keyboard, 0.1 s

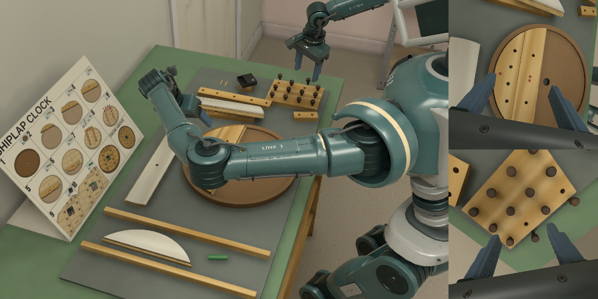R 252 958 1396, -6 100 6, -65 -8 76, 65. L -91 900 1082, 40 85 35, 89 -27 -37, 76. Base. Camera 1054, -1 68 73, 100 1 0

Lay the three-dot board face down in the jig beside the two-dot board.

L> a16 f8 s6 k3 j4
